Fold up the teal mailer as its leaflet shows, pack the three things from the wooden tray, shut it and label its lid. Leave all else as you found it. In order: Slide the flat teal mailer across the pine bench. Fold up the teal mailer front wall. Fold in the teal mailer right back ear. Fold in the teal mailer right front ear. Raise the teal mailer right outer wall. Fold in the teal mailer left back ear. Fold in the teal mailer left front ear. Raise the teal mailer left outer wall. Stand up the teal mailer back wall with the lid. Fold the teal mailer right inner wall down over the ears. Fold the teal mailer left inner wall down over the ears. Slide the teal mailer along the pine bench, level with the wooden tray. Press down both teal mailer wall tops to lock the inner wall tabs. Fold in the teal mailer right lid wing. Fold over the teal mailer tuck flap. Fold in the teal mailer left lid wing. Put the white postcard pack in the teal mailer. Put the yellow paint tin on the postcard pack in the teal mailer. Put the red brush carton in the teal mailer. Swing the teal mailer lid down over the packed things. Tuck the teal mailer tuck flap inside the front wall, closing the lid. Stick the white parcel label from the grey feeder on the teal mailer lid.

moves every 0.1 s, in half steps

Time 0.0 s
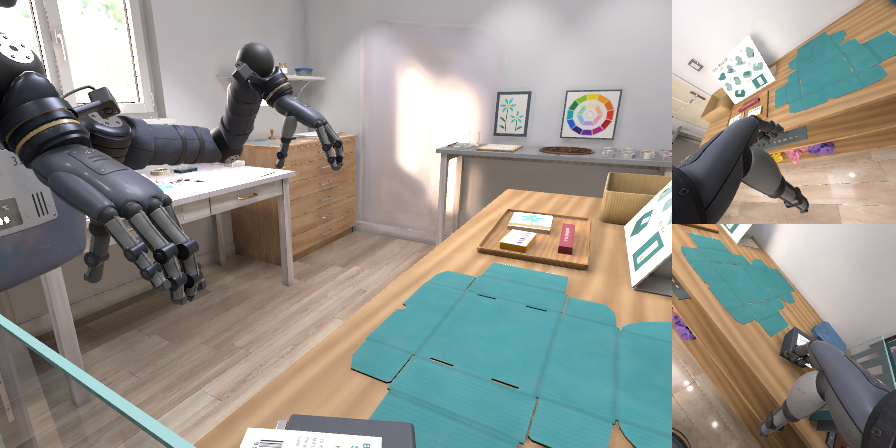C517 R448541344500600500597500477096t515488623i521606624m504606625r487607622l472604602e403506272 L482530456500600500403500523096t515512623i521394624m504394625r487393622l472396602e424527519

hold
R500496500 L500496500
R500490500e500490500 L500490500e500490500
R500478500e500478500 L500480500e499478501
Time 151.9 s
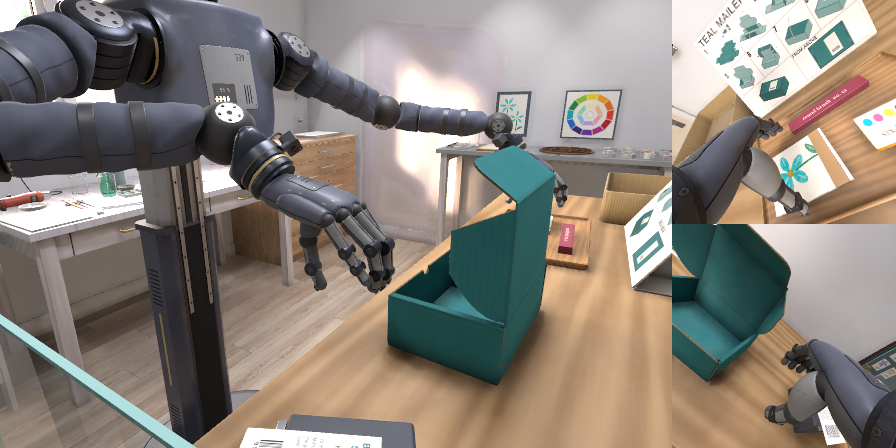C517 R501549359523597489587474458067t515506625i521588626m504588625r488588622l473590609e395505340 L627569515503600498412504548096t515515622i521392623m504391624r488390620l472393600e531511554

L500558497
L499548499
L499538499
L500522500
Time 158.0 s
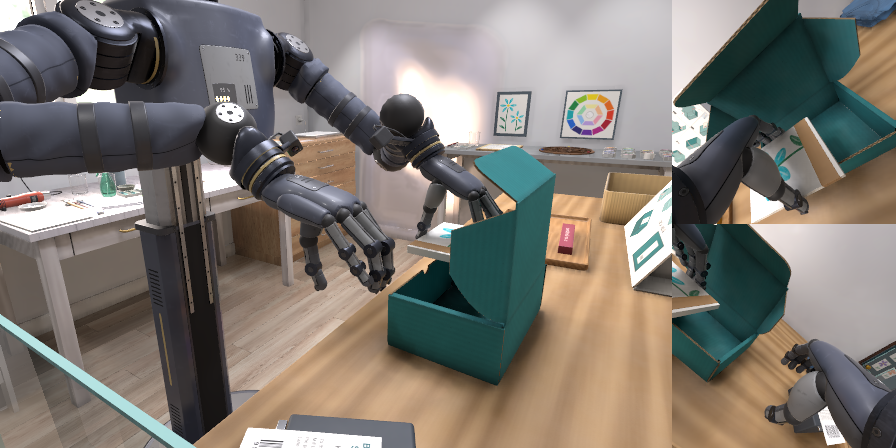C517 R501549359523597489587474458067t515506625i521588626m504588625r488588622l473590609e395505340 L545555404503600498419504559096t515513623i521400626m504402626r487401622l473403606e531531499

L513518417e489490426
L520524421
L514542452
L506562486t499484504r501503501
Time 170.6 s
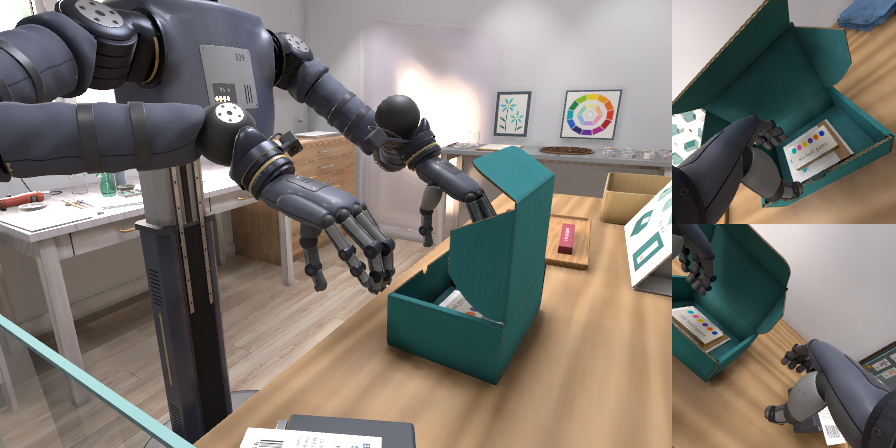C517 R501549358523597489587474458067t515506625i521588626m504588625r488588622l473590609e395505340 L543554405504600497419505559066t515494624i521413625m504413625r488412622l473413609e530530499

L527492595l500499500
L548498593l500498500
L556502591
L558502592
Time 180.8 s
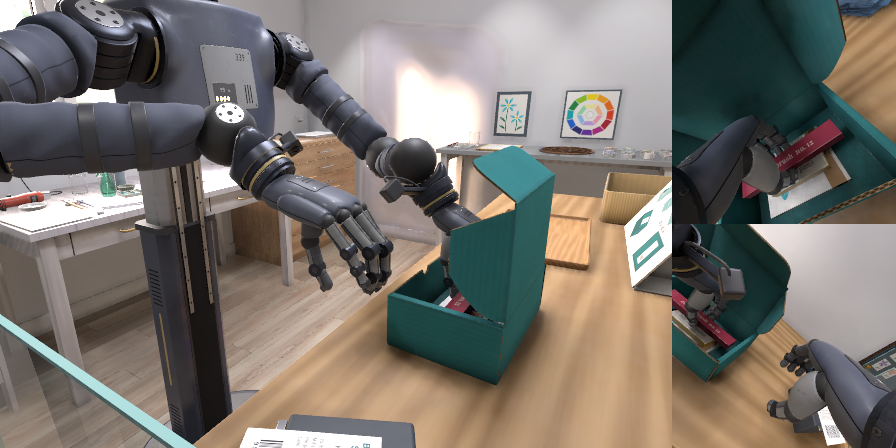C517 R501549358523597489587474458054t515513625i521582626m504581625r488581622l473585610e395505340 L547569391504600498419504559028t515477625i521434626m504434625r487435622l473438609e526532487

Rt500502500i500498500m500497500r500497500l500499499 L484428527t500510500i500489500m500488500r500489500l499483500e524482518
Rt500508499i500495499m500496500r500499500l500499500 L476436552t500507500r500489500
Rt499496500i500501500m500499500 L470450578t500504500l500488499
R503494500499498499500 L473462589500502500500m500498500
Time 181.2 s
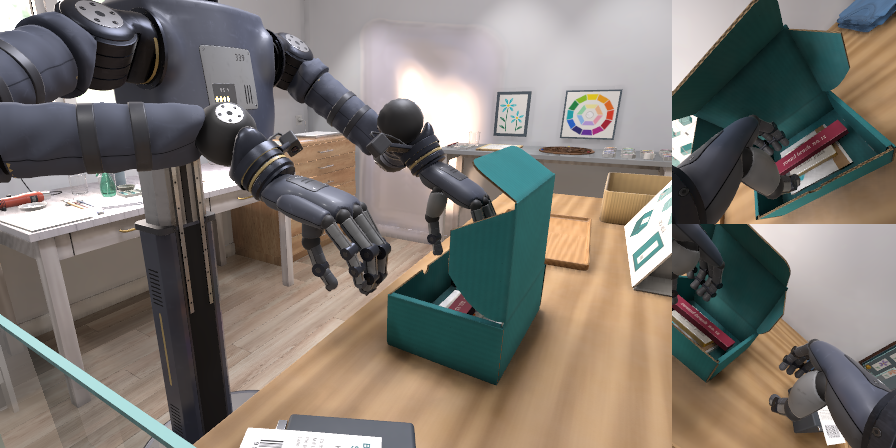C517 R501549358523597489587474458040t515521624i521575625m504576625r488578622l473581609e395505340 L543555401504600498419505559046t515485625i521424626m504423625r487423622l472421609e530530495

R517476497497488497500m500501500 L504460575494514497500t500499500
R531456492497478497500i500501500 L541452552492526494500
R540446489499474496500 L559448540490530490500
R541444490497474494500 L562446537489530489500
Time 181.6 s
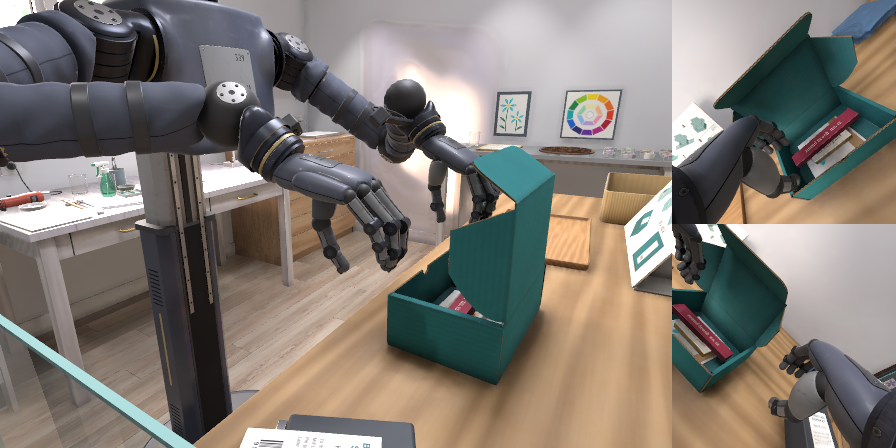C517 R507541357527596491591472470045t515517624i521577625m504577625r488578622l473580609e396501339 L549545414508599491430512570046t515484625i521423626m504423625r487422622l472420609e535527512

R540444492497474494500 L561446538487532490500e523456579
R540444492497474494500 L561446538487532490500
R541446490497474494500 L562446540487530490500
R542450489497476494500 L564446538487530490500
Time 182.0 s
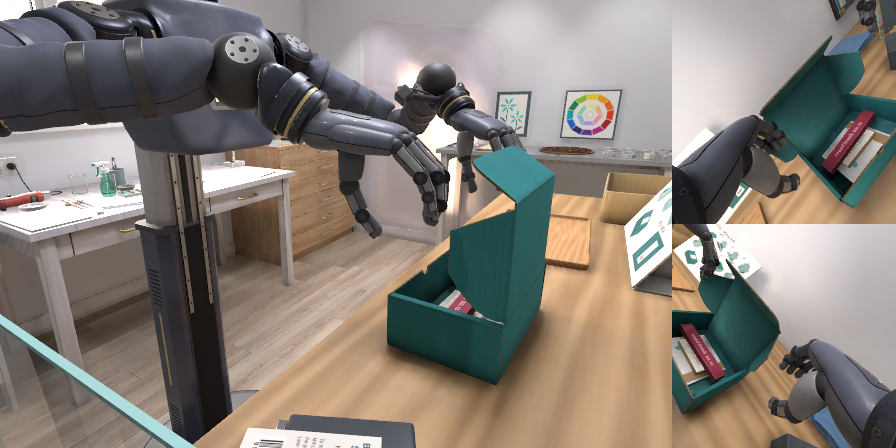C517 R516529355532595494594467489045t515517624i521577625m504577625r488578622l473580609e401496337 L562533421512597479450524583046t515484625i521423626m504423625r487422622l472420609e539517528

R550464487499482496500 L562450534489530489500
R558482485499488499500 L559454526490528490500
R566498482499492499500e562500503 L559470494492520494500
R571508480e562502506 L558492459494510497500
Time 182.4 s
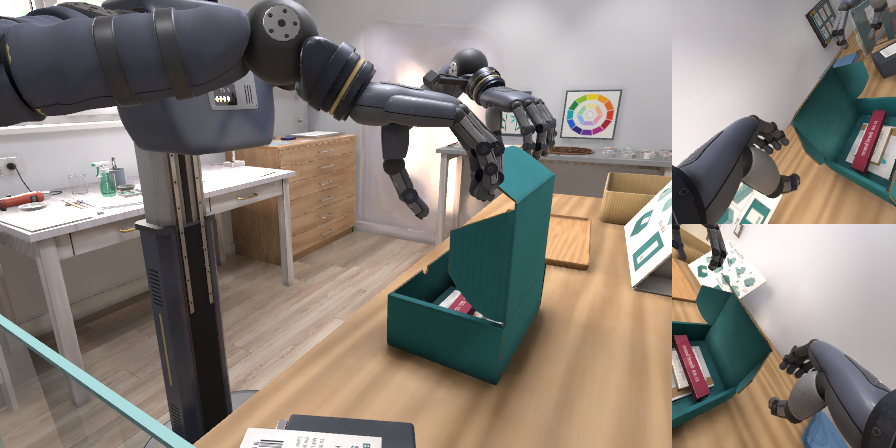C517 R529523352534594497594466500045t515517624i521577625m504577625r488578622l473580609e411495337 L576523425514594469468534589046t515484625i521423626m504423625r487422622l472420609e540510534

R566524487e561512510 L550514434499504499500
R557536500e552520513 L537528427
R544548516e542526514 L511550432
R532550527e534526514 L490562445
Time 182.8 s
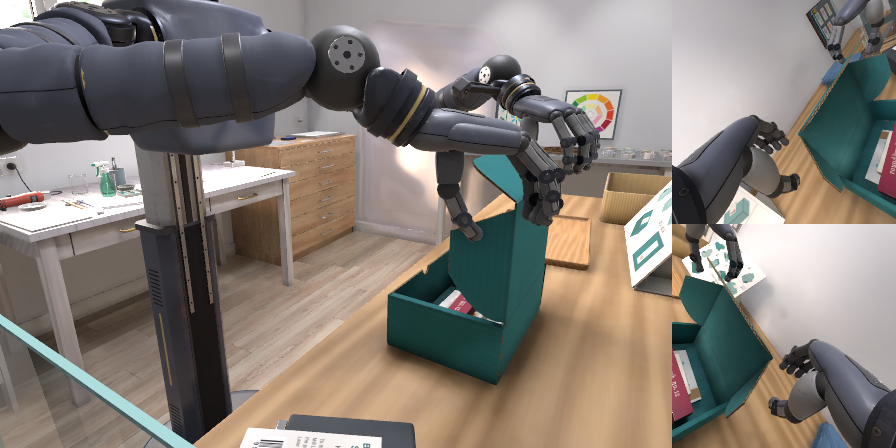C517 R541531352534594497594466500045t515517624i521577625m504577625r488578622l473580609e423498339 L584529410514594469470534589046t515484625i521423626m504423625r487422622l472420609e542513519

R518534521 L486546469
L493514490499500499500
hold
hold
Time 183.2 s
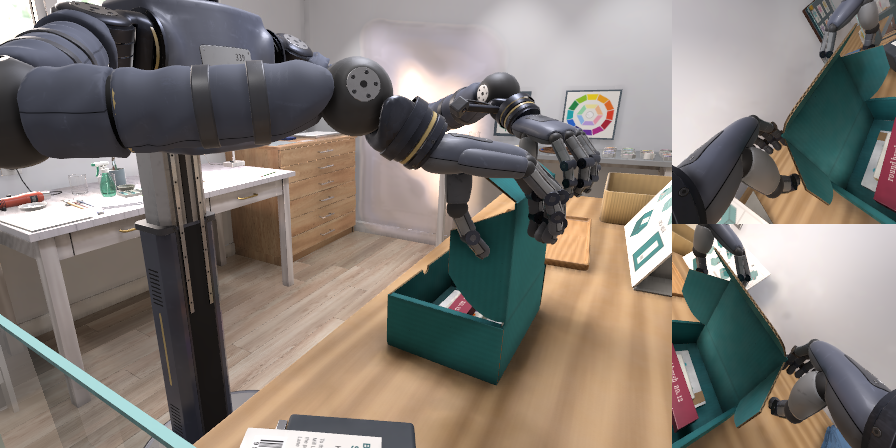C517 R544535354535594497594465500045t515517624i521577625m504577625r488578622l473580609e426501341 L582535406514594468471535589046t515484625i521423626m504423625r487422622l472420609e541516516

hold
hold
R501500518 L483502491
R504500535500502500500 L467502484
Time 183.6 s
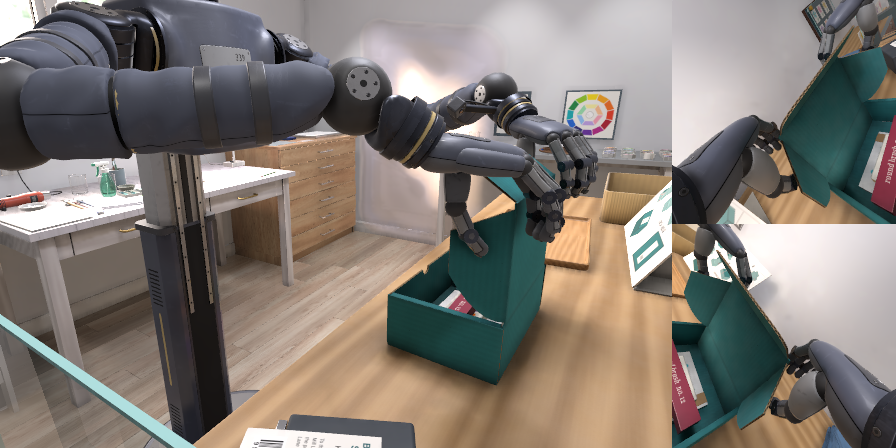C517 R544535357535594497594465500045t515517624i521577625m504577625r488578622l473580609e426501341 L580535405514594468471535589046t515484625i521423626m504423625r487422622l472420609e541516516

R507498544500500500500 L462500479500502500500
R504500541 L460500480503502500500
R487510541500498506500 L456508499507504501500
R465520538500496511500 L450518521510504501500
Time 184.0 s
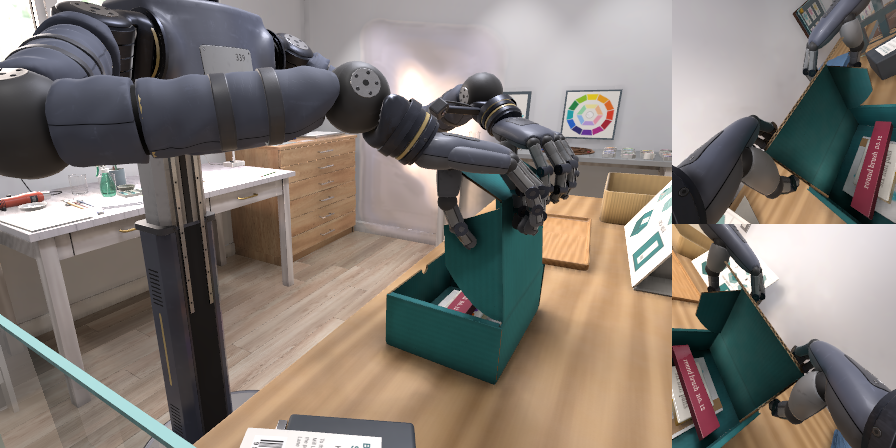C517 R543537365532595497595468501046t513516624i521577625m504577625r488578622l473580609e428503342 L571537404513595471472531591047t513485625i521423626m504423625r487422622l472420609e540518514

R455528537500500511500t502501501 L450528532510500501500t502499499
R453534535499502507500t503500501 L452534534506496503500t503499499
R455540531500502497500 L459540532497496500500
R460546525501502487500 L463546528487500499500
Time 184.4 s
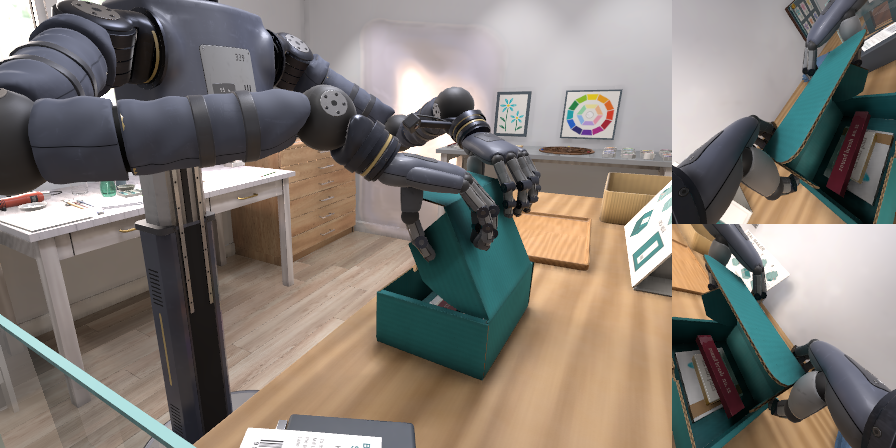C517 R533544373531595496595469500047t514516625i521578625m504577625r488578622l473580609e422507342 L561544411514595472471531591046t515484624i521422626m504423625r487422622l472420609e537522522

R466548517503498477500t503501500 L470548527477504497500
R469546511503490469500 L480546528470510493500
R469544500504486467500 L490546530469514491500t502499501e473504569
R469544491503484469500i500498500 L499544533469516494500i499502500
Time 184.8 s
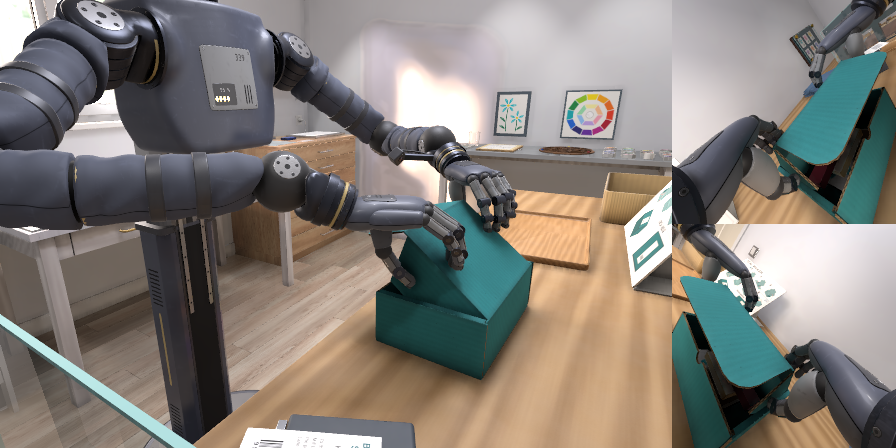C517 R527553374551586501586449505047t517516625i521579625m504577625r488578622l473580609e408517345 L557553416514586451480551584047t516484624i521420626m504423625r487422622l472420609e530526536

R477536489503486477500 L504536524477514497500
R487528493501490484500t499500499i500497500 L506526514486510497500t499500500i499505499
R493520493501492487500i500496500 L503518506489508497500
R493522496501492490500t498500500 L503520506489508497500i500505499
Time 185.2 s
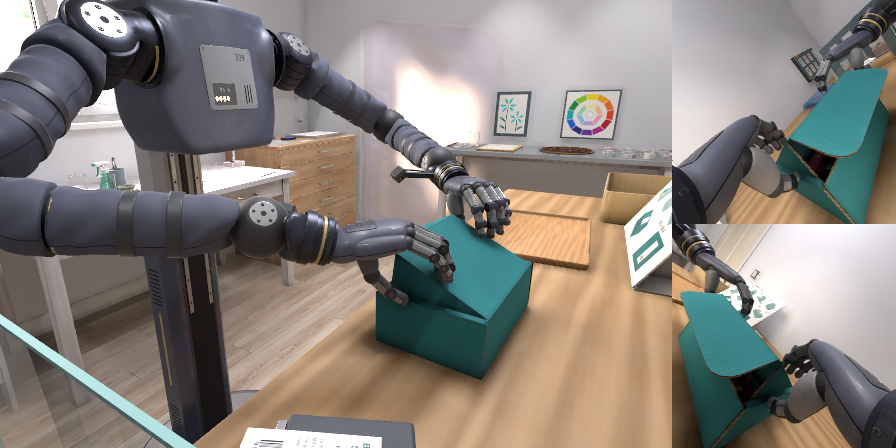C517 R524558374561579507578439511047t516517624i521580626m504577625r488578622l473580609e400522348 L557557419512579440488561578043t516480624i520423625m504423625r487422622l472420609e533519542

R494522494501492490500i500495500 L504526507490508499500t498503500
R497516494t500503500i500497500r500495500l500495500 L511522506496500499500e528452489
R501504493500500503500t500507499i500495499m500499500 L511510500504496501500t497510501e494510503
R503494494499504507500 L500496492508498503500t495513502i500498501e472552508
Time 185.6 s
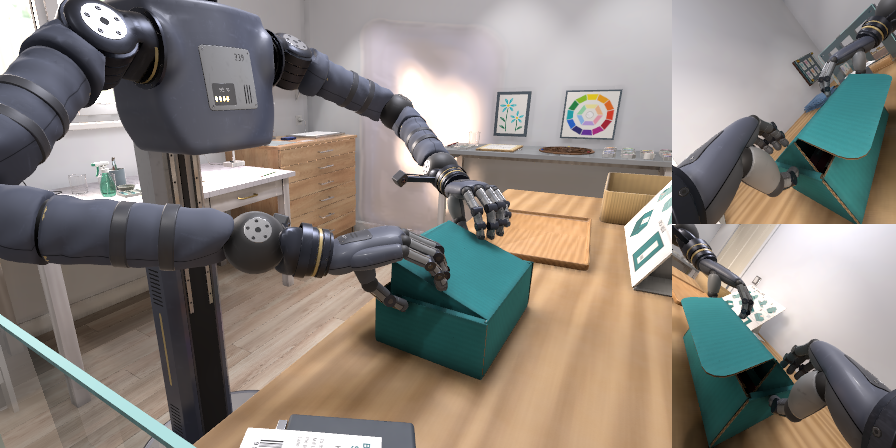C517 R524560373562578509577437513043t515521624i521579625m504577625r488574622l473576609e399523349 L558558419511578439488562578037t518476623i521425625m504423625r487422622l472420609e538509542

R503490494499504507500t500497500i500496499m500500501r500503500l500503500 L499488490510498501500t495515502e456578504
R503490497499504507500i500497500m500501500 L507486499511494500500t496513501e453576501
R503488497499504507500r500504500 L513486504511490500500
R503482497500506508500 L513472501513488501500t501498500
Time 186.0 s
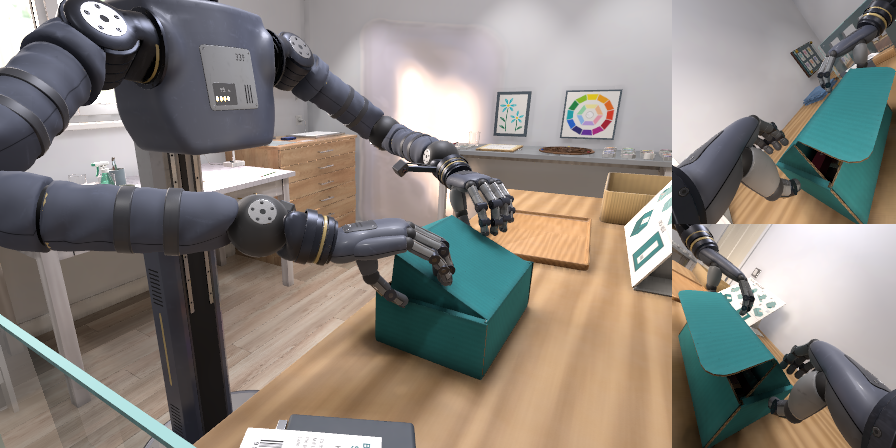C517 R524557372558581506580441511046t515517624i521578625m504577625r488577622l473579609e400520347 L559555419513583446484555582052t513490625i521423626m504423625r487422622l472420609e530523542

R506472494499510513500 L517456497523484503500t502494500
R507466493499512518500i499497500e524456476 L524442499531484506500
R506462489497512520500 L535434504533484507500
R504460484496512521500 L533438507531484509500
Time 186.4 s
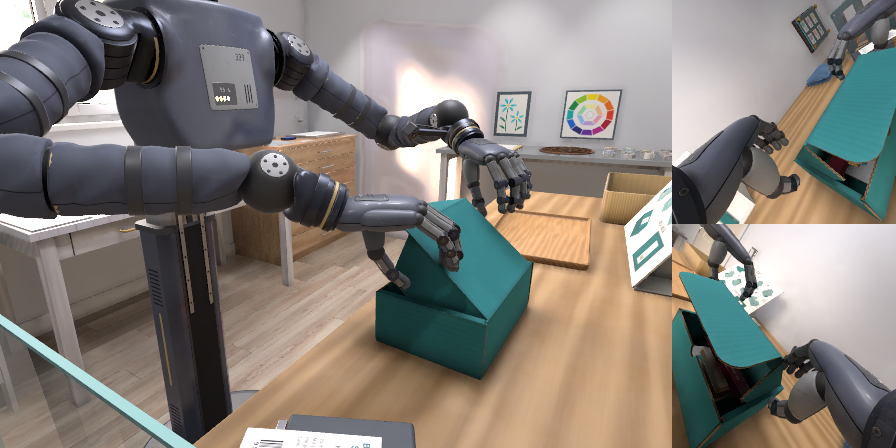C517 R525550370547588500588453504045t515516624i520576625m504577625r488578622l473579609e405512342 L565543420514593467471535589047t515484625i521423626m504423625r487422622l472420609e533522536

R504460482497510523500i501500500 L517446506527480510500
R504458476499508524500i500501500 L501456504523476511500
R503458472499506524500i500502500 L487464501518470513500
R507466470499502521500 L479468499514468511500
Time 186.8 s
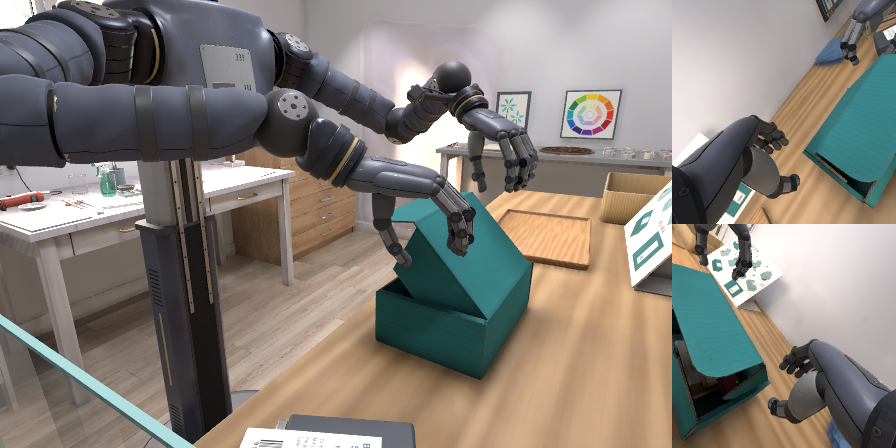C517 R525542364531595496595469499046t515516624i521577625m504578625r488578622l473579609e411501338 L564534422510598485451518585046t515484625i521423626m504423625r487422622l472420609e539518527

R514478472499496518500 L476470499514468511500
R520488472499488516500 L476472499513468513500
R527498470500484514500 L476474499513466513500
R530504470500482514500 L476472499514468511500e517472449
